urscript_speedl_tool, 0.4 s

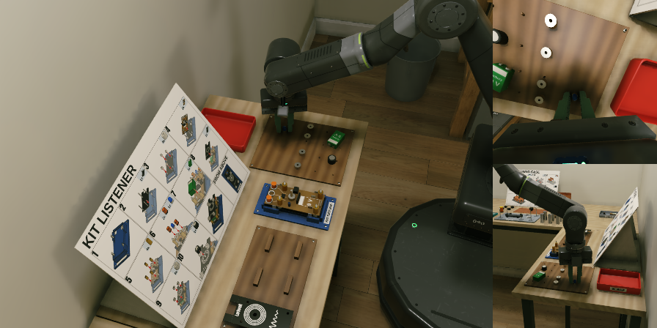R 25 977 904, 0 100 0, -100 0 -3, 18. Camera 995, -6 78 63, 100 8 0

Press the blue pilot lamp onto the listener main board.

speedl(in_tool([0.000, 0.001, -0.021, 0.00, 0.00, 0.00]), a=5)
rq_move(255)
